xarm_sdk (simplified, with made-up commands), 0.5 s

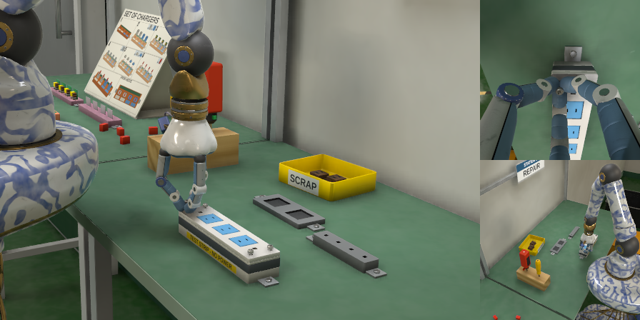R 217 -241 54, -1 1 -100, 59 -81 -1, 0, tips 0 -9 145, 7 4 146, -6 3 146. Base. Camera -674 -937 467, 80 53 -28, 56 -83 3
arm.set_servo_cartesian([217.1, -240.6, 54.1, -179.3, -0.1, 35.8])
arm.set_gripper_position(1)
arm.move_thumb(0.0, -9.3, 145.5)
arm.move_index(7.4, 4.1, 145.9)
arm.move_middle(-6.0, 2.8, 145.8)
base.move(0.0, 0.0, 0.0)

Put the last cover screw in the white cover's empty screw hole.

arm.set_servo_cartesian([217.1, -240.6, 53.8, -179.3, -0.1, 35.8])
arm.set_gripper_position(106)
arm.move_thumb(0.0, -18.9, 145.9)
arm.move_index(15.6, 8.5, 146.2)
arm.move_middle(-14.9, 8.0, 146.1)
